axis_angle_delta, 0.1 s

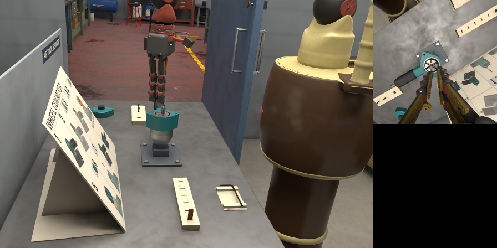R 536 234 204, 1 1 -100, 22 98 1, 12. Base. Camera 365 1201 527, 8 -92 -39, -99 -12 8

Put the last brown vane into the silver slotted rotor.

position: -2.0 4.5 -1.4; rotation: -0.01 0.00 1.00 3.8; gripper: 1.6
base: 0.0 0.0 0.0
